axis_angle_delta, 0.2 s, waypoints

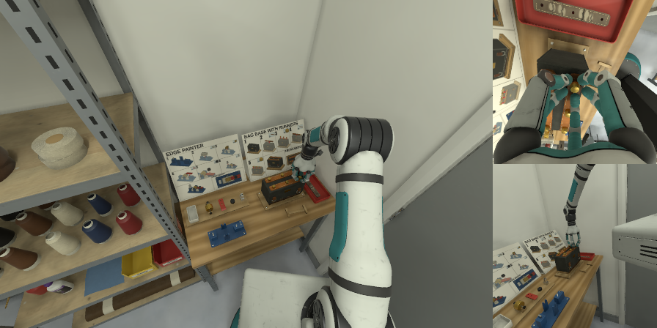R 666 -6 167, 0 0 -100, -97 25 0, 25, tips 0 -20 147, 20 -6 146, 12 17 147, -12 17 147, -20 -7 146. Base. Camera 22 196 953, 66 8 -75, 12 -99 0

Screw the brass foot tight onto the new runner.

position: 0.0 0.0 0.0; gripper: 2.4; thumb: 0.0 0.2 0.0; index: 0.0 0.0 0.0; middle: -0.1 -0.1 0.0; ring: 0.0 -0.1 0.0; little: 0.0 0.0 0.0
base: 0.0 0.0 0.0
